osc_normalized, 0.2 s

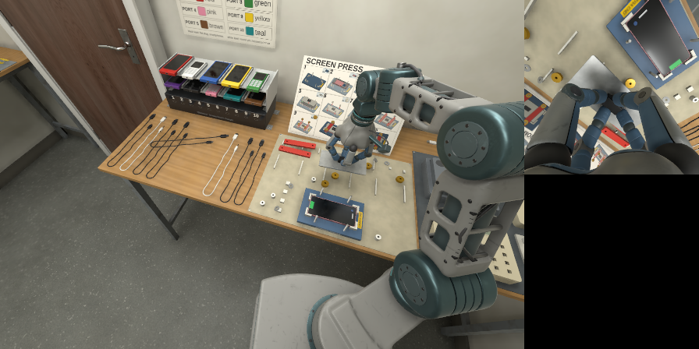R 537 -26 125, 2 -1 -100, 14 99 0, 28, tips 0 -23 157, 16 0 157, 0 24 157, -16 0 157. Base. Camera 14 173 692, 59 8 -80, 13 -99 0

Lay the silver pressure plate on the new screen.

[-0.338, 0.047, -0.019, 0.008, 0.002, -0.036, 0.83, 0.000, 0.000, 0.000, 0.000, 0.000, 0.000, 0.000, 0.000, 0.000, 0.000, 0.000, 0.000, 0.000, 0.000, 0.000]
